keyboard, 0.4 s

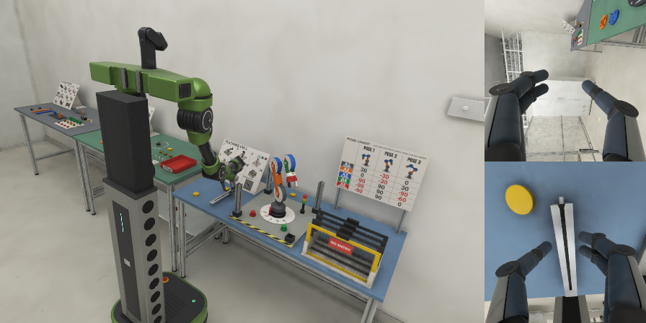R -35 1010 1741, 0 100 -1, 80 0 -60, 39, tips 0 -28 146, 12 27 147, -12 27 146. L -834 667 1818, -66 7 75, 5 100 -6, 49, tips 0 34 146, 12 -33 146, -12 -32 146. Base. Camera 1842, 3 41 91, 100 -6 0

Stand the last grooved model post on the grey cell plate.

R> f16 L> x1
